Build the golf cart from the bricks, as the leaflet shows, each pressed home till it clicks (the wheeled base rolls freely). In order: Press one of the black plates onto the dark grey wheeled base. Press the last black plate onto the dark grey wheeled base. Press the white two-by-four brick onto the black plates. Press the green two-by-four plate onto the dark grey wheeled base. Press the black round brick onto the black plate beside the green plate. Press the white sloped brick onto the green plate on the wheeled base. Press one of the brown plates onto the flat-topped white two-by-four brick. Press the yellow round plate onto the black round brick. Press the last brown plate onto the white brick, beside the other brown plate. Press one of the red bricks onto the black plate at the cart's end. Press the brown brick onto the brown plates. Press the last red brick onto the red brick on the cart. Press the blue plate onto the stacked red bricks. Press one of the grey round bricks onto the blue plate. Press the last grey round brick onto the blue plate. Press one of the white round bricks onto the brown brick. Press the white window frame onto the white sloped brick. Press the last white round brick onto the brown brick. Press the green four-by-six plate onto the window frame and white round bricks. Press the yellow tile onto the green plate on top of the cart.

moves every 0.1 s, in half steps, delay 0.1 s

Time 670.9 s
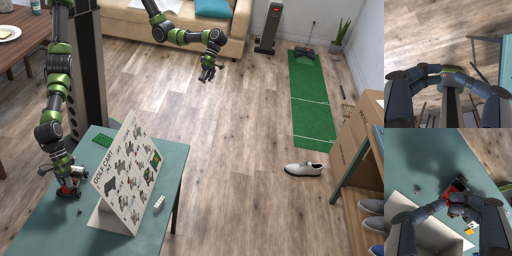C540 R402769462500600499435500576005t500487631i512510630m488508628e378695559 L540736620500600500448500415020t500519629i512482631m488482631e480702683

R501496503
R499490502m500508505
R497482501t500501499m500507505
R497474501t500502499i500499500m500506503
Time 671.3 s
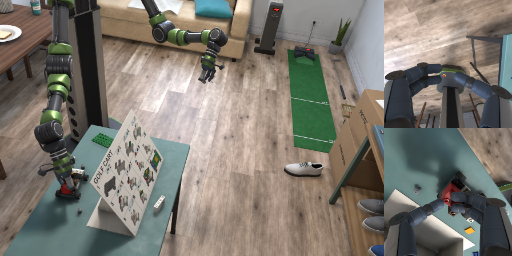C540 R402768462500600500435500576011t500484631i512514631m488512632e378695560 L540737620500600500448500415020t500519629i512482631m488482631e480702683

R499466504t500502499m500503501
R499462504m500497497
R500468504m500495496
R499478502
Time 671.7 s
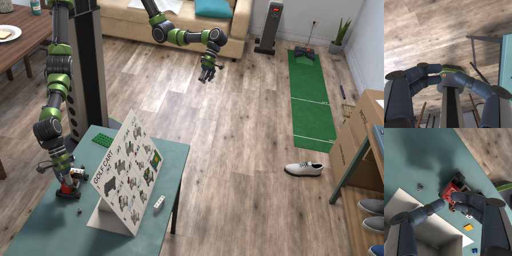C540 R402763462500600500435500576012t500486630i512513631m488517634e378696561 L540736620500600500448500415020t500519629i512482631m488482631e480702683

hold
hold
hold
R502498507t500499500
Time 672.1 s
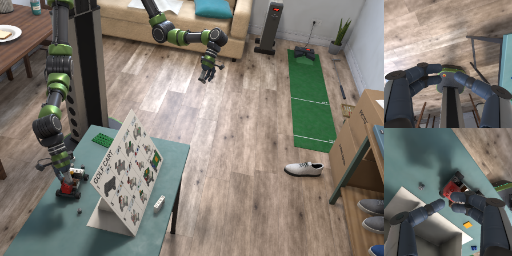C540 R402761462500600500435500576009t500486630i512513631m488513631e378696561 L540736619500600500448500415020t500519629i512482631m488482631e480702683

R508504524500496500500t500497500i500503500m500503500
R518514548500490500500
R532526580500482500500
R544534609500474500500
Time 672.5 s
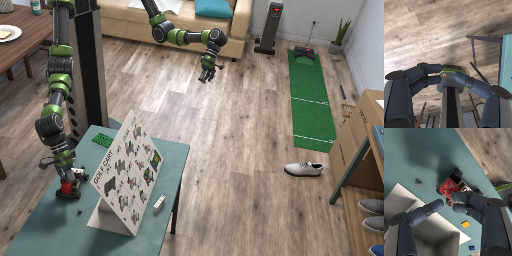C540 R403762465500600500434500575013t500484630i512514631m488515631e378699564 L540736619500600500448500415020t500519629i512482631m488482631e480702683

R552538627500468500500
R559538633500464500500
R562534635501462498500
R567528634501460498500
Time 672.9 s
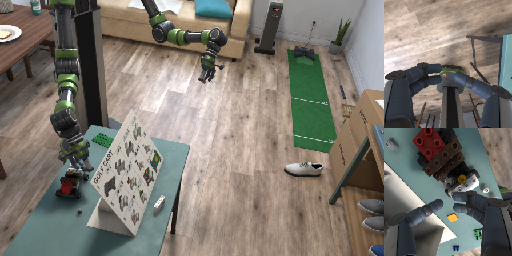C540 R412768484500600499422500562015t500483630i512516631m488516631e379710580 L540736620500600500448500415020t500519629i512482631m488482631e480702683

R571518634501460498500
R576512633502458501500
R581506631502458501500
R583502630502458501500
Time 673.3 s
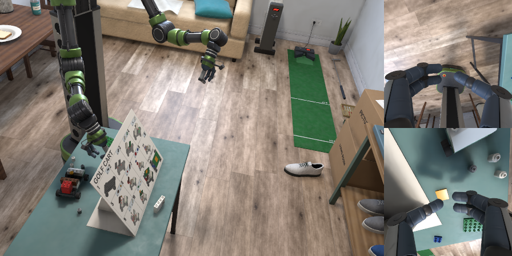C540 R426772510500600499408500539015t500483630i512516631m488516631e379717596 L540736620500600500448500415020t500519629i512482631m488482631e480702683

R587500627501460498500
R591498622501460498500
R597498616501460498500
R604500610503462499500
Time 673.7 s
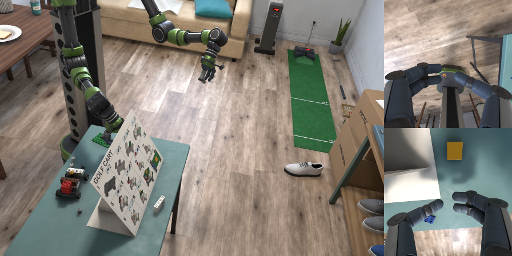C540 R441773531500600499401500516015t500483630i512516631m488516631e379720607 L540737620500600500448500415020t500519629i512482631m488482631e480702683

R604506599503466499500
R597516588503472499500
R573530562501482498500
R544538536501490498500
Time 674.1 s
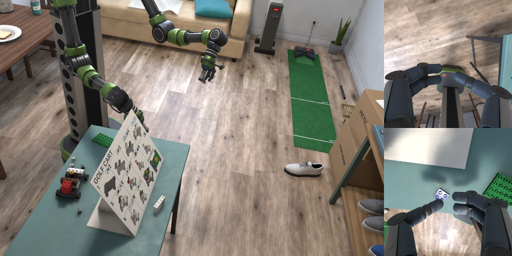C540 R457774546499600500400499498015t500483630i512516631m488516631e382720610 L540737620500600500448500415020t500519629i512482631m488482631e480702683

R520534516
R506522507
R499510502
R497504501
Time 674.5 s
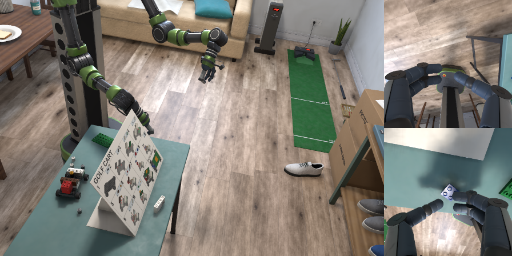C540 R463780550500600500400500493015t500483630i512516631m488516631e384720610 L540737620500600500448500415020t500519629i512482631m488482631e480702683

R497502501
hold
hold
hold
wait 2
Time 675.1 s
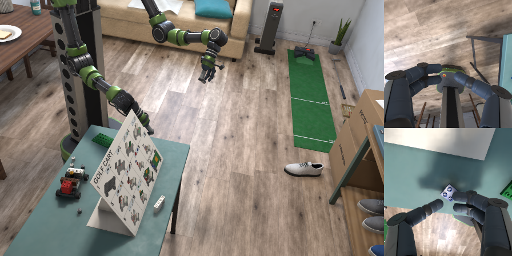C540 R463780550500600500400500493015t500483630i512516631m488516631e384720610 L540737620500600500448500415020t500519629i512482631m488482631e480702683

R498500499
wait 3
R497508501500498500500
R497518501
R500524500500496500500
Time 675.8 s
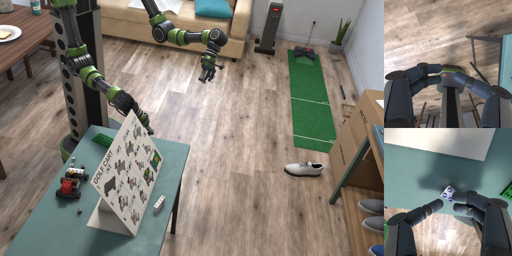C540 R463781550500600500400500493015t500483630i512516631m488516631e384720610 L540737620500600500448500415020t500519629i512482631m488482631e480702683

R500522500
R500518500
R497514501
hold
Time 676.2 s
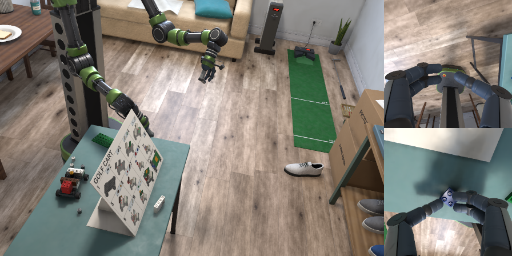C540 R463785550500600500400500491015t500483630i512516631m488516631e384720609 L540737620500600500448500415020t500519629i512482631m488482631e480702683

hold
R499500502
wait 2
Ri500494500m500495500
hold
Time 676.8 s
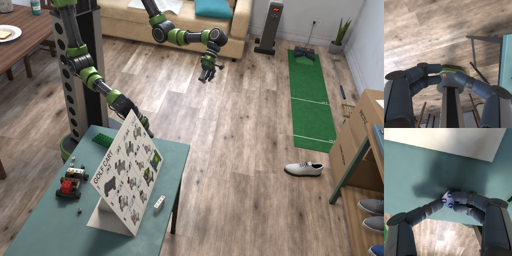C540 R463786550500600500400500491015t500483630i512516631m488516631e384719609 L540737620500600500448500415020t500519629i512482631m488482631e480702683

Rm500495500
Rt500501499i500499499m500499499
Rt500504498i500499498m500499498
Rt500505498i500497498m500498498
Rt500505498i500497498m500497498
Ri500496498m500496498
Rt500505498
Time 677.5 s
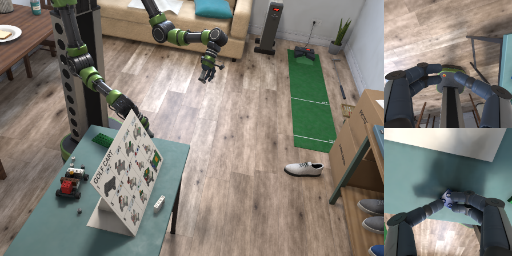C540 R463786550500600500400500491011t500484629i512512631m488513631e384719609 L540737620500600500448500415020t500519629i512482631m488482631e480702683

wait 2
R499476504500498500500
R499446508500490500500
R499406521497460497500
R496382533491430490500
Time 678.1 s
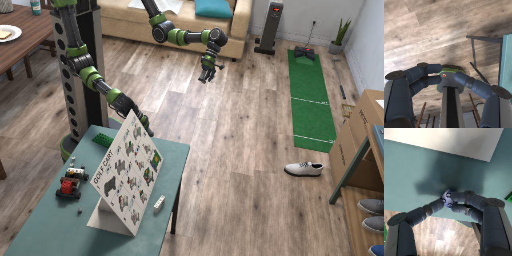C540 R463783550500600500401500490011t500485629i512512631m488513631e384720610 L540737620500600500448500415020t500519629i512482631m488482631e480702683

R495376526477410483500
R492386505461402474500
R484410479443404470500
R475434458430410471500
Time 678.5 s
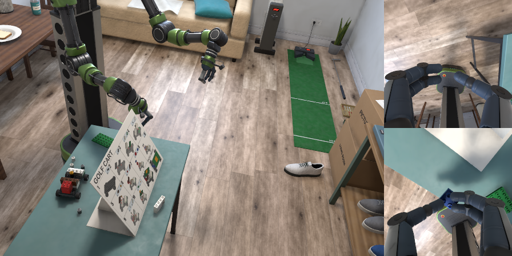C540 R462763554511599490416504447011t500485629i512512631m488513631e382720611 L540737620500600500448500415020t500519629i512482631m488482631e480702683

R458456435420418480500
R446468416414424491500
R438478393414428508500
R435486377417434522500
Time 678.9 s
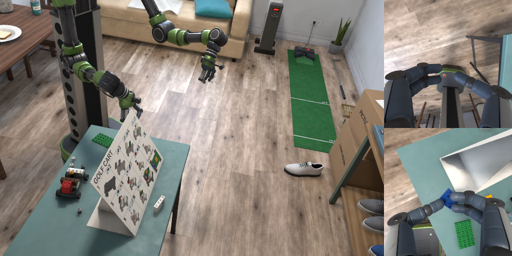C540 R457754543536584460452480415011t500485629i512512631m488513631e375721616 L540737620500600500448500415020t500519629i512482631m488482631e480702683

R433492366423438535500
R431498360429440546500
R426502361437440559500
R423504364442440568500
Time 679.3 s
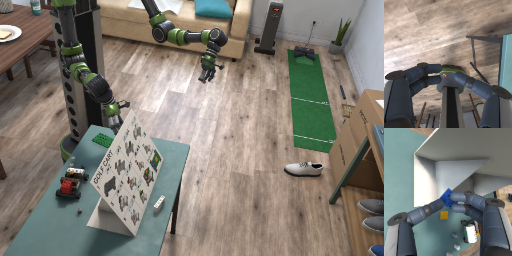C540 R446752520544567440492436423011t500485629i512512631m488513631e376721613 L540737620500600500448500415020t500519629i512482631m488482631e480702683

R421502365450440575500
R415500367456438582500
R411500379469434587500
R408506392482430592500
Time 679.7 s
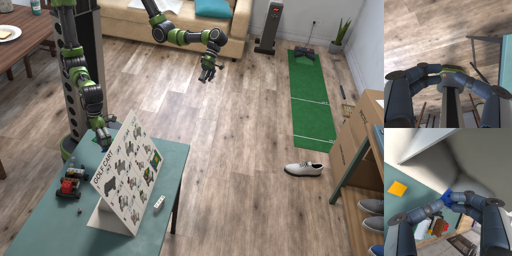C540 R434753500541564435538423448011t500485629i512512631m488512631e380718601 L540737620500600500448500415020t500519629i512482631m488482631e480702683

R408510416500426590500
R410516438518424588500
R414518461533422581500
R420518474544420575500
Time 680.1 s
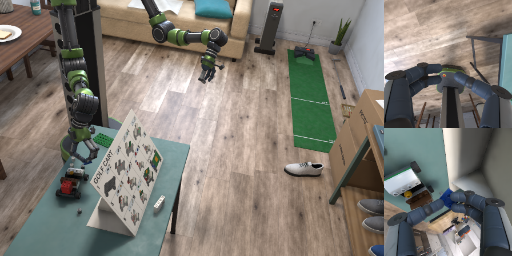C540 R416755481529581448590459486011t500485629i512512631m488512631e384713588 L540737620500600500448500415020t500519629i512482631m488482631e480702683

R430514482554418565500
R440510477557416554500
R460506448545416540500
R477506419529422526500
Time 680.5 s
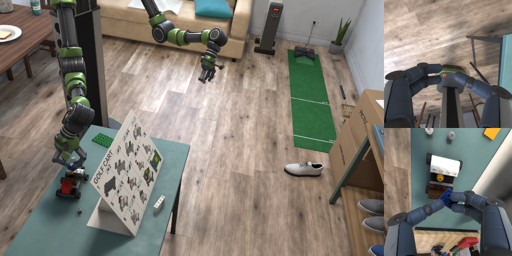C540 R403759478509598485596496527011t500485629i512512631m488512631e387704573 L540736620500600500448500415020t500519629i512482631m488482631e480702683

R490512415514442514500t500506497i500495498
R496518432504464506500
R501518464
R501512485
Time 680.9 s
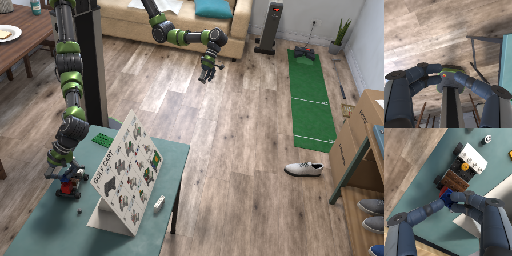C540 R400762465499600501579500561010t500485629i512512631m488512631e389690557 L540737619500600500448500415020t500519629i512482631m488482631e480702683

R501506498
R499502502
R500500504
hold
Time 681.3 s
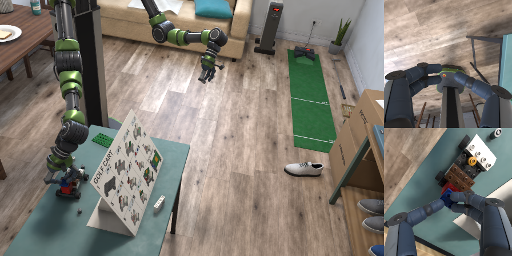C540 R400764462499600500578500563010t500485629i512512631m488512631e390686554 L540736620500600500448500415020t500519629i512482631m488482631e480702683

R500498504
hold
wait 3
R500496506
hold
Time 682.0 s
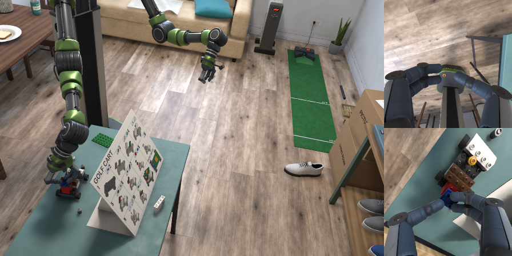C540 R400764462500600500578501563010t500485629i512512631m488512631e390687554 L540737620500600500448500415020t500519629i512482631m488482631e480702683

hold
R499496504
R499496504
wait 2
R500496506499500502500
R501496509498500506500
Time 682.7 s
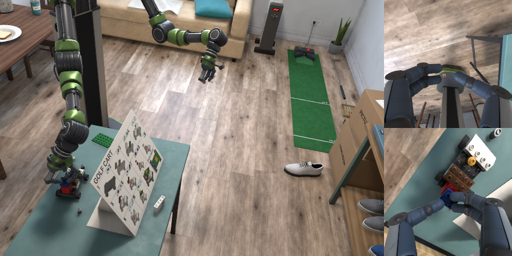C540 R400764463500600500578501563010t500485629i512512631m488512631e390687555 L540737620500600500448500415020t500519629i512482631m488482631e480702683

R502498511496502509500
R499498513496502509500
R500500511
R500504506
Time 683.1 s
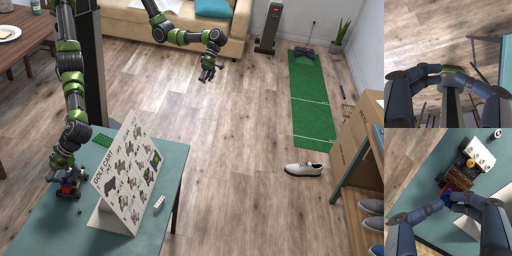C540 R401764464495600498578505562010t500485629i512512631m488512631e391688556 L540737620500600500448500415020t500519629i512482631m488482631e480702683

R499504504
R499502504
R499502504
R499502504
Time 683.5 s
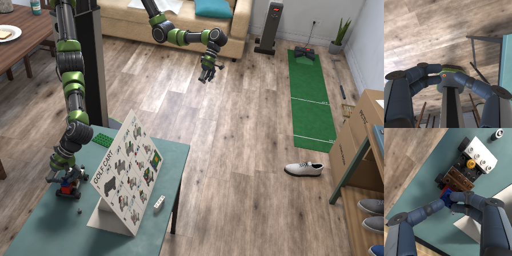C540 R400765464494600498578506562010t500485629i512512631m488512631e391688556 L540736619500600500448500415020t500519629i512482631m488482631e480702683

hold
R499500504
hold
hold
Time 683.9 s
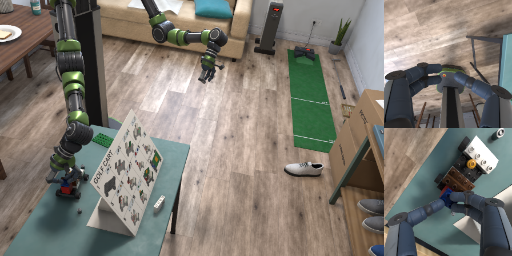C540 R400766464494600498578506562010t500485629i512512631m488512630e391688556 L540737620500600500448500415020t500519629i512482631m488482631e480702683

hold
hold
hold
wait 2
R498504506t500510493i500492495m500493497
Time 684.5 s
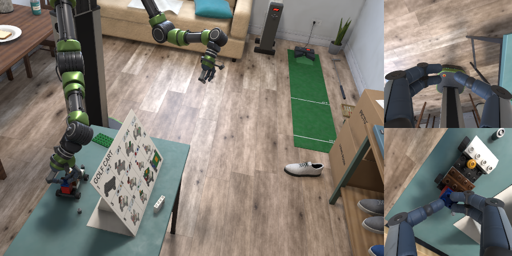C540 R400766464494600498578506562010t500485629i512512631m488512630e391688556 L540737620500600500448500415020t500519629i512482631m488482631e480702683

R498510506t500516488i500487492m500488494
R497514507t500519485i500484490m500485492
R498520510
R498522510
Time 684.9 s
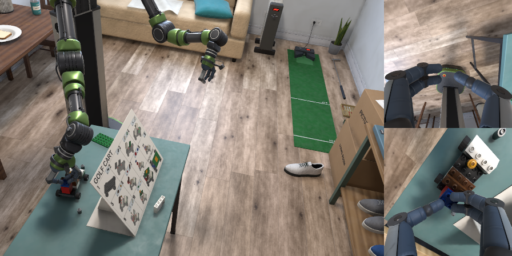C540 R400767464494600498578506562010t500485629i512512630m488512630e391687555 L540736620500600500448500415020t500519629i512482631m488482631e480702683

R497518507
R496518509
R496518509502500501500
hold
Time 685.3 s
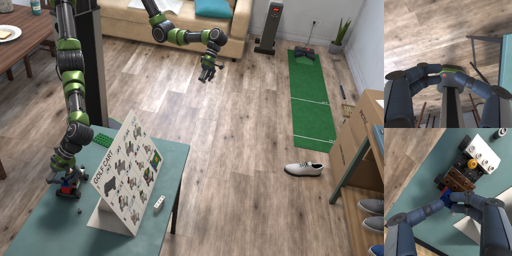C540 R401767464494600497578506562010t500485628i512512630m488512630e392687555 L540736620500600500448500415020t500519629i512482631m488482631e480702683

hold
hold
R498508506t500510494i500492496m500492496
R497500503t500501500i500499500m500499500
R497496501t500499500i500501500m500501500
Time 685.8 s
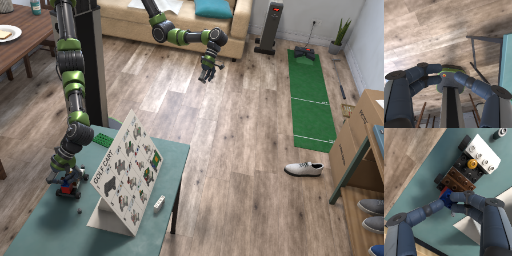C540 R401767464494600497578506562010t500484628i512512630m488512630e392687555 L540737620500600500448500415020t500519629i512482631m488482631e480702683

R497494501t500499500
hold
R498490506
R498478506i500503500m500502500
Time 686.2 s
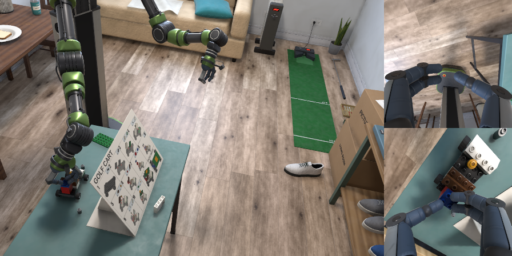C540 R401767464494600498578506562012t500484628i512512630m488513630e392687555 L540737619500600500448500415020t500519629i512482631m488482631e480702683

R498466506t500500501
R499458504
R499456502m500502500
R499468502m500501501
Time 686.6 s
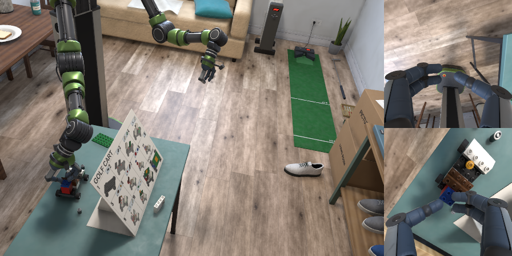C540 R400763464494600498578506562014t500483629i512515630m488515630e391690557 L540736620500600500448500415020t500519629i512482631m488482631e480702683

hold
R500492504
hold
hold
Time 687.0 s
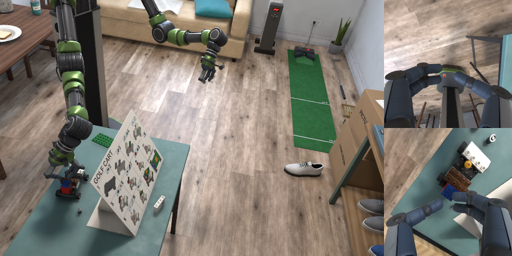C540 R400759464494600498578506562015t500483629i512515630m488516631e391690558 L540736620500600500448500415020t500519629i512482631m488482631e480702683

hold
R501498526t500497501i500504501m500503500 L500514500
R505498553500498500500 L501526496
R511502594501496498500t500497500i500503500 L501526496
R515502623501494498500
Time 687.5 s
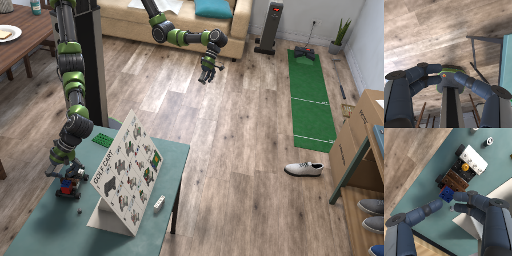C540 R401759467494600498578506562019t500482630i512517631m488517631e390694561 L540738619500600500448500415020t500519629i512482631m488482631e480702683

R518504646501494498500 L501504503
R518504655501492498500
R520504657501492496500
R521504658503492497500
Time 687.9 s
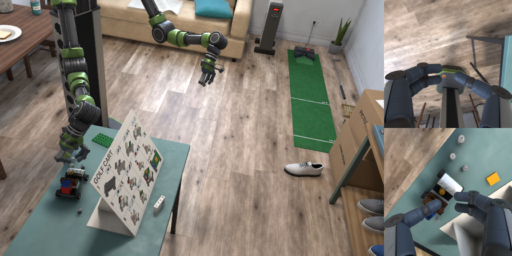C540 R404760490495600498576505565021t500480629i512519630m488519631e386710582 L540740619500600500448500415020t500519629i512482631m488482631e480702682

R522504656503492497500
R522506656503490497500
R522506656503490497500
R522506656503492497500
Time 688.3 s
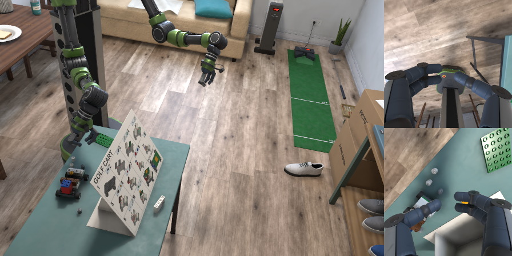C540 R408761516497600498573503569021t500480629i512519630m488519631e380719604 L540741619500600500448500415020t500519629i512482631m488482631e480702682

R520506655503492497500
R520506655503492497500
R519506648
R517504637503494499500
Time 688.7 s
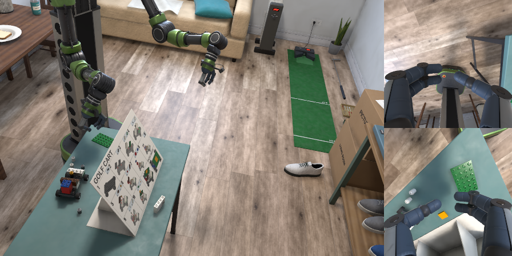C540 R412762542499600499569502572021t500480629i512519630m488519631e371722622 L540741619500600500448500415020t500519629i512482631m488482631e480702682

R512504614
R510504587503496499500
R506502552
hold
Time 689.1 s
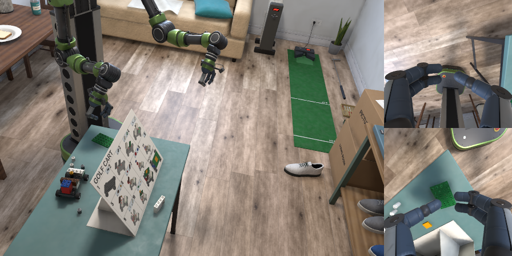C540 R414762561499600499567501574021t500480629i512519630m488519631e361722631 L540741619500600500448500415020t500519629i512482631m488482631e480702682

R499500508
hold
hold
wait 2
R500500500
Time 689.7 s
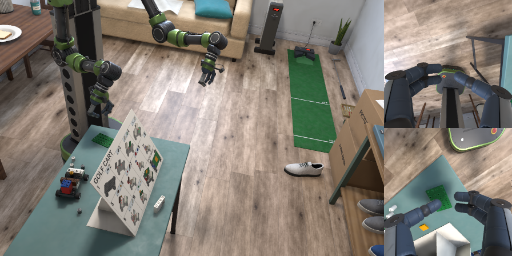C540 R415763566500600500567500575021t500480629i512519630m488519631e360721632 L540741619500600500448500415020t500519629i512482631m488482631e480702682

R501500498
hold
R500500500
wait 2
R499496502 L497494501
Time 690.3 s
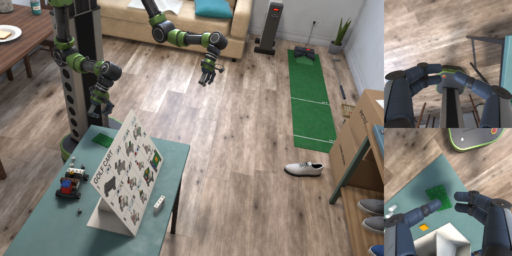C540 R415763566500600500567500575021t500480629i512519630m488519631e360721632 L540741619500600500448500415020t500519629i512482631m488482631e480702682

R499486502e501486498 L497484501e503484497
R499476502e501476498 L497476501e503474497
R498476499e501474498 L499474502e503472499
R497486501
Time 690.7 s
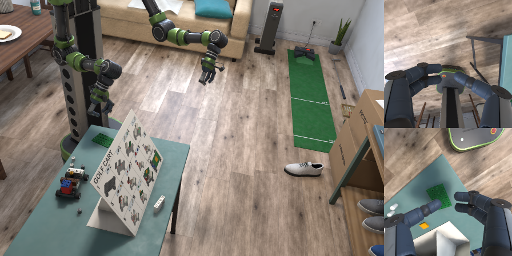C540 R415760566500600500567500575021t500480629i512519630m488519631e360720632 L540738619500600500448500415020t500519629i512482631m488482631e480700682

hold
hold
hold
B502501503
L497498501 B511503515
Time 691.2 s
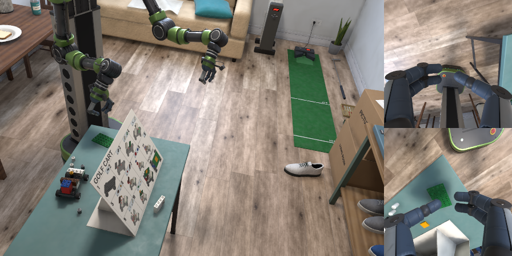C540 R415759566500600500567500575021t500480629i512519630m488519631e360718632 L540737619500600500448500415020t500519629i512482631m488482631e480698682

B525507531
B535510544
B539511548
B535510544
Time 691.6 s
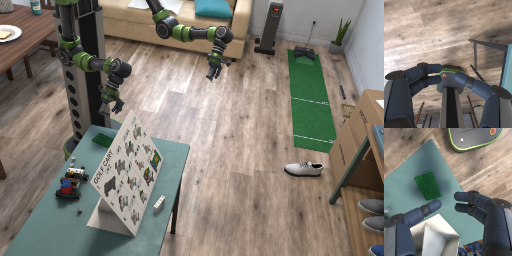C540 R428759566501600500562500579021t500480629i512519630m488519631e373718627 L549736627501600500453500412020t500519629i512482631m488482631e488698687

B524507531
B510503513
hold
hold
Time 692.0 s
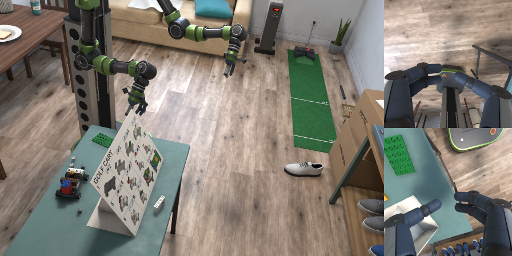C540 R457760567499600500553501585021t500480629i512519630m488519631e389718623 L571738641499600500463500407020t500519629i512482631m488482631e498698694

hold
hold
hold
hold
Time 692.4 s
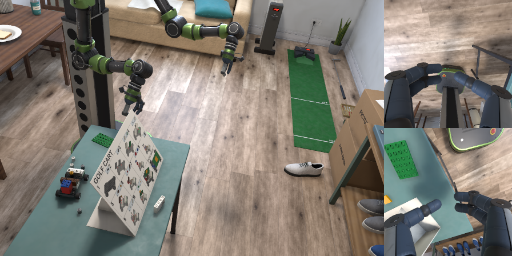C540 R453759567500600500553500585021t500480629i512519630m488519631e388718623 L567736641500600500463500407020t500519629i512482631m488482631e497698693

hold
hold
hold
hold
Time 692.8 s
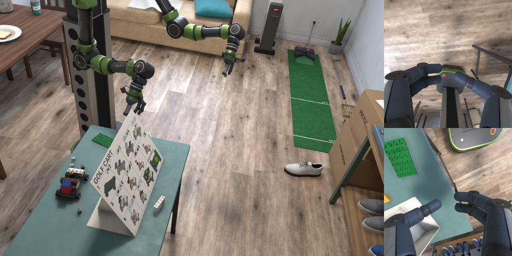C540 R454759567500600500553500585021t500480629i512519630m488519631e388718623 L568737641500600500463500407020t500519629i512482631m488482631e498698694

hold
hold
B504499504
B515495513
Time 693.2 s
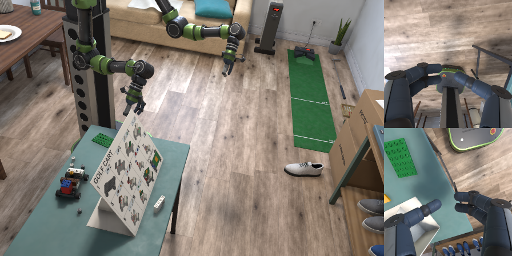C540 R454759567500600500553500585021t500480629i512519630m488519631e389718623 L568737641500600500463500407020t500519629i512482631m488482631e498698693

B528491524
B539487533
B545486538
B545486539
